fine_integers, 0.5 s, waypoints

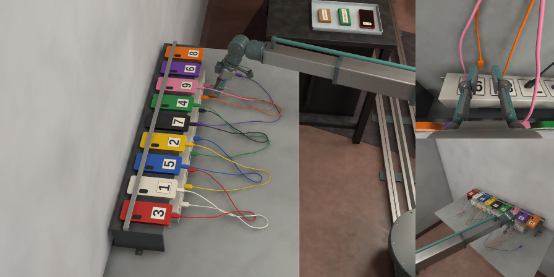R 1034 -260 48, 34 5 -94, -13 99 0, 25. Base. Camera 903 1226 1434, 8 -66 -75, -99 -11 0
103436,-26015,4816,-1883,27903,339,2470,0,0,0

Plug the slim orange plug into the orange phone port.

104805,-26688,2007,-1663,27915,304,1971,2,-22,-1
